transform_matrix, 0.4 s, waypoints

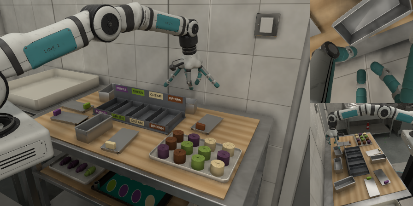R 851 2 129, 20 1 -98, 88 43 18, 34, tips 0 -25 147, 113 -37 129, 14 20 146, -15 20 146, -113 -37 129. Base. Camera -31 -641 492, 65 65 -39, 70 -71 -2
matrix: -0.427 0.882 0.198 0.851 0.900 0.435 0.006 0.002 -0.081 0.181 -0.980 0.129; gripper: 0.034; thumb: 0.000 -0.025 0.147; index: 0.113 -0.037 0.129; middle: 0.014 0.020 0.146; ring: -0.015 0.020 0.146; little: -0.113 -0.037 0.129
base: 0.000 0.000 0.000

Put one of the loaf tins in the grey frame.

matrix: -0.386 0.898 0.209 0.858 0.919 0.393 0.008 0.000 -0.075 0.195 -0.978 0.116; index: 0.112 -0.037 0.129; middle: 0.014 0.021 0.146; little: -0.112 -0.037 0.129
